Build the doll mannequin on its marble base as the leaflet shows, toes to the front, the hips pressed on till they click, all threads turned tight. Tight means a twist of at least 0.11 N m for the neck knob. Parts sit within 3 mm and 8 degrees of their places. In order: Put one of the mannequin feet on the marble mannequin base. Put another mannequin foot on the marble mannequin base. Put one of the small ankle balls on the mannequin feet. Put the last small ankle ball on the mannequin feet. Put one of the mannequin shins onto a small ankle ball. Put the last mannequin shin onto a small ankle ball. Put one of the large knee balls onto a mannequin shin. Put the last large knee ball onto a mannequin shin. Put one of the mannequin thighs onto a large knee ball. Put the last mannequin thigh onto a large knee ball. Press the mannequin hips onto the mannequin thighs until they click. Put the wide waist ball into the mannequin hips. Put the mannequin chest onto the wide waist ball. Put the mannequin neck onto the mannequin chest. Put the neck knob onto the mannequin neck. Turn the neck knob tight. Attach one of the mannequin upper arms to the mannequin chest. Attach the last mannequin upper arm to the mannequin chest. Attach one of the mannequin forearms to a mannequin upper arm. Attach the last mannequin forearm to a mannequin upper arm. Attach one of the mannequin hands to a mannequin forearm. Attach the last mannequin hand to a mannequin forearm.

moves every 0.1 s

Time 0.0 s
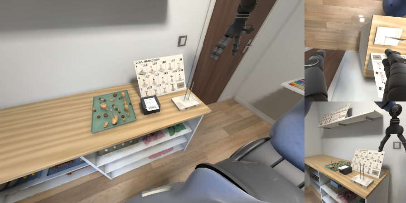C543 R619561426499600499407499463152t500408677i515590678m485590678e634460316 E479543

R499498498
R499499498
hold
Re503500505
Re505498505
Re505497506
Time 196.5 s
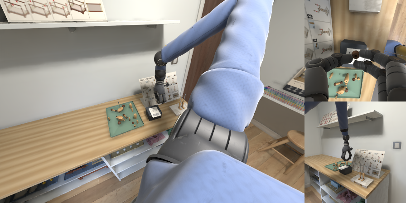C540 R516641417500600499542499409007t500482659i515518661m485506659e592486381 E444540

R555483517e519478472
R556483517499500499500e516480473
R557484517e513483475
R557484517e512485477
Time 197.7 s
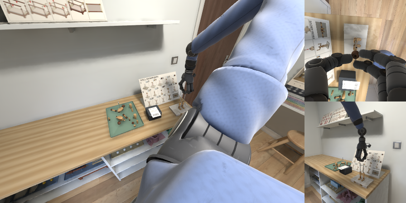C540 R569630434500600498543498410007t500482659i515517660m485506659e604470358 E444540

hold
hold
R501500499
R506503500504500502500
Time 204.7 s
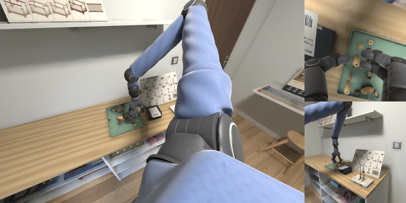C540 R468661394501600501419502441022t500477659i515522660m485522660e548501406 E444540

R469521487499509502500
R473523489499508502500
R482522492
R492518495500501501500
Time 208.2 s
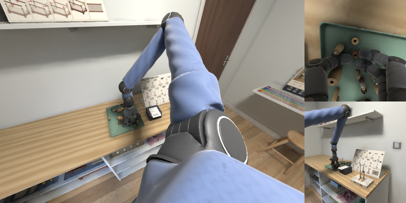C540 R457680390500600500414500448007t500482659i515517660m485506659e525511411 E444540

Rt500498500i500502500m500503500
Rt500497500i500503500m500504500
Rt500496500i500505500m500505500
Rm500510501
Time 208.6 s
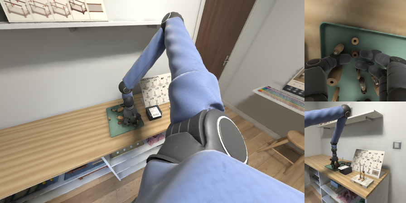C540 R457680390500600500414500448015t500478659i515521660m485511659e525511411 E444540

Rt500499500i500501500m500510501
Ri500499500
hold
hold
R501499498m500501500
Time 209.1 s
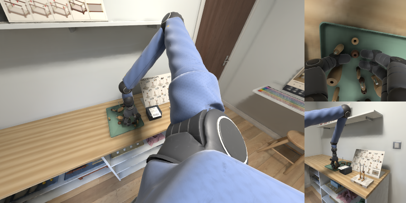C540 R457680390500600500414500448020t500478659i515521660m485519660e525511411 E444540

hold
R501498498t500506500i500495500m500495500
R500498498m500495500
Ri500495500m500495500
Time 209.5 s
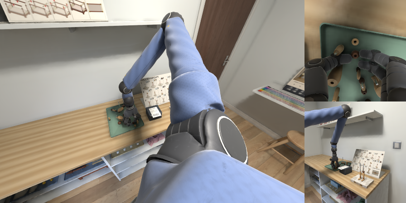C540 R457680390500600500414500448013t500482659i515518660m485517660e526511411 E444540

Rt500499499i500500499m500495500
Ri500500499m500495500
Rm500495500
Rm500495500
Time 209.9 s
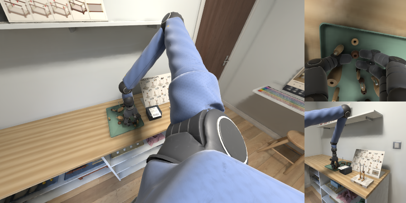C540 R457680390500600500414500448011t500481658i515518660m485511660e525511411 E444540

Rt500501500m500500499
Rt500503499i500498499m500499499
Rt500504499i500497499
hold
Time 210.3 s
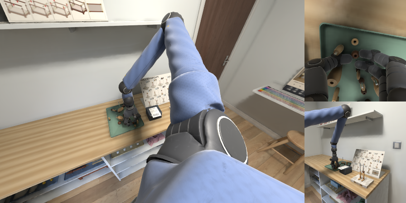C540 R457680390500600500414500448009t500482659i515518660m485509659e525511411 E444540

Rm500499500
Ri500496499
hold
Rm500499500
R500493499
R500482499
R504471500
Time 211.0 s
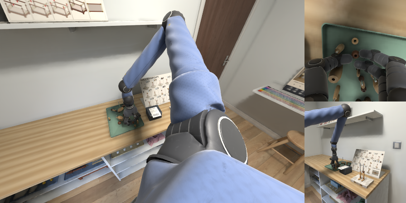C540 R457678390500600500414500448008t500482659i515518661m485508659e528509410 E444540

R513463503
R521462506500499500500
R528470510500498500500
R532479512500498499500
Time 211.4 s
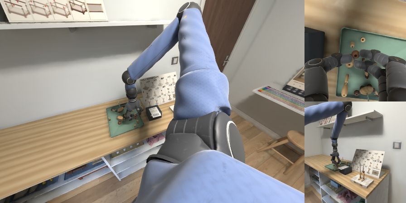C540 R465662393499600500415499447008t500482659i515518661m485508659e546503407 E444540

R533483513500498499500
R531485512500498499500
R531487510500497499500e538502490
R530489510501497499500e526488487
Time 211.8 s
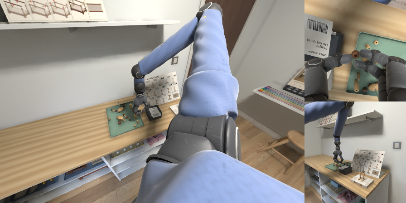C540 R479656399498600499417498444008t500482659i515518661m485508659e567504402 E444540

R532489511501497499500e513469481
R536487513501497499500e505456476
R539485514500497499500t500504499i500495498e512463475
R541485515500496499500e523476477
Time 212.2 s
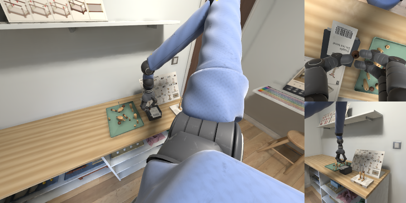C540 R494651405499600500420499440008t500482659i515518661m485508659e573488392 E444540

R544486516500496500500e528483477
R546485518500495500500e526482476
R549484519500495500500e523480474
R552483519500495499500e520479473
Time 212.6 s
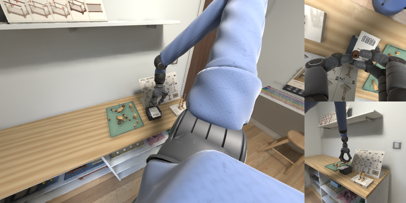C540 R514645413498600499425498434008t500482659i515518661m485508659e585478380 E444540

R554481520501495499500e517480473
R554481520501495500500e515482474
R555482520500495500500e513484477
R555483520500495499500e510487480
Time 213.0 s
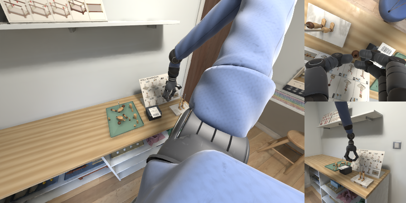C540 R538637423497600499430497428008t500482659i515518661m485508659e592469367 E444540

R552483520500496499500e508490484
R547484518500497500500e506492487
R536487513
R524491507501499499500
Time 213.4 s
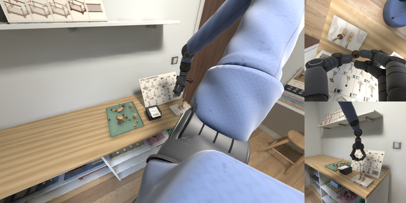C540 R558631431497600499434497425008t500482659i515518661m485508659e595464360 E444540

R511495503
hold
hold
R504502500501500497500
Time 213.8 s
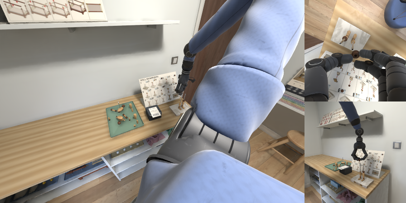C540 R561630432497600499434498424008t500482659i515518661m485508659e595463359 E444540

R508505502502500496500
R506506501501500497500
R502505499
R500503499
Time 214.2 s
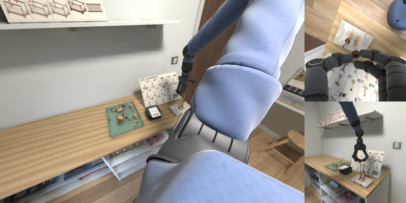C540 R563633433502600500435501424008t500482659i515518661m485508659e593465361 E444540

R500502499
R500502498
R500501498
R500501499
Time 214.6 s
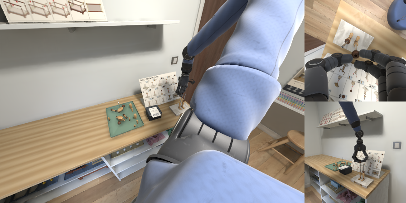C540 R563635433502600501435502424008t500482659i515518661m485508659e594465362 E444540

R500501499
hold
R501499498
hold
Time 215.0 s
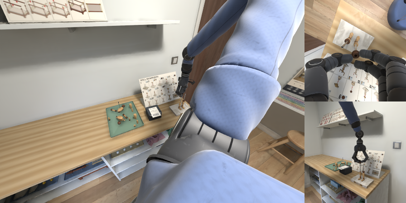C540 R563636433502600501435502424008t500482659i515518661m485508659e594466363 E444540

hold
R500507499500500501500t500504497i500494497m500499499
R500517499500500502500
R500524499t500505497i500493497m500498499
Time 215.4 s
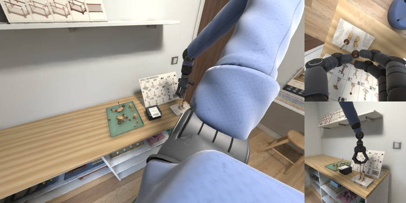C540 R563640433500600500435500424008t500482659i515518661m485507658e595469365 E444540

R500526499
R500527498
R500526498
R500521498
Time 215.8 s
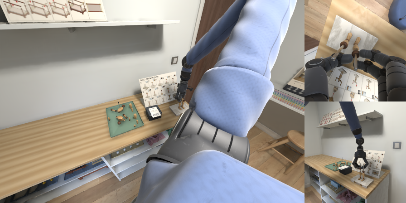C540 R563652433500600500435500424007t500483659i515518661m485506658e597478371 E444540

R500514498t500504498i500495497
R500506499t500501499i500498499
R500501499t500499500i500501500m500501500
R500499498500500500500t500497500i500502500m500503500
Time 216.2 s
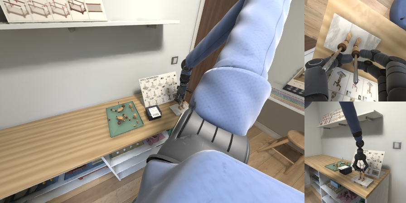C540 R563656433500600500435500424007t500482659i515518661m485506658e597481373 E444540

Rt500496500i500504500m500504500
Rt500495500i500505500m500505500
R501499499t500496500i500505500m500513501
Ri500501500m500512502
